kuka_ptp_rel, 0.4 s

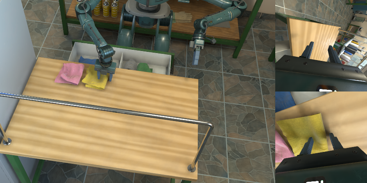R joints 80 25 -88 63 81 -85 41, 582 -181 817, 0 -5 -100, 4 100 -5, 55. L joints 66 74 -67 126 44 -64 -31, 509 300 957, 76 -1 -65, 65 -1 76, 49. Torso joints 335. Base. Camera 1728 38 2210, -61 -1 -79, -11 99 7

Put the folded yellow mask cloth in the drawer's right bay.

R: PTP_REL {A1 -0.60, A2 -0.07, A3 -0.08, A4 -0.46, A5 -0.28, A6 0.59, A7 -0.31}
L: PTP_REL {A1 0.01, A2 -0.09, A3 -0.01, A4 -0.07, A5 0.00, A6 -0.05, A7 -0.02}
